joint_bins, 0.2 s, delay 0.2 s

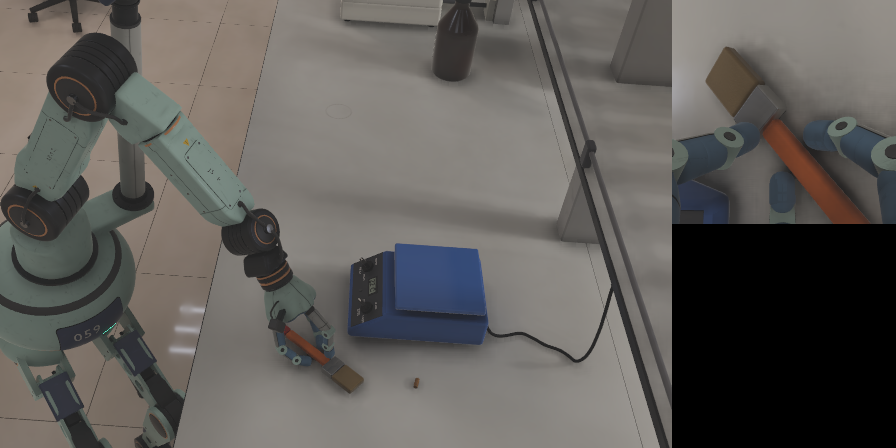R joints -29 14 120 -86 14 -85, 478 227 19, 57 13 -81, -79 -19 -59, 34, tips 0 -27 146, 23 10 146, -21 11 145. Torso joints 155. Camera 1076 -339 1091, -52 52 -68, 67 74 5

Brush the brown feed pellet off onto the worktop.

127 119 128 163 131 92 131 128 124 128 134 131 128 121 133 128 128
